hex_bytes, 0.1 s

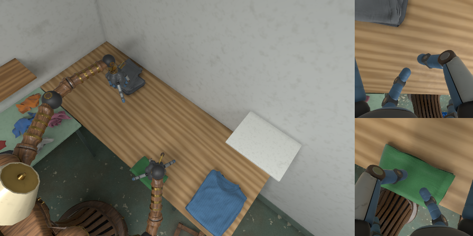R -66 1608 499, -12 93 33, 41 35 -84, 43, tips 0 -32 178, 145 0 158, 0 31 179, -145 0 158. L -331 1468 1088, 14 99 4, 96 -14 24, 28, tips 0 24 179, 146 0 157, 0 -23 178, -146 0 158. Base. Camera 2520, 5 87 49, 100 -6 0

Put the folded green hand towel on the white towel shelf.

7AE84F7CB85782B880C66800800800800800800800800800800800800800800800800800800DB8800800800800800800800800800800800800800800800
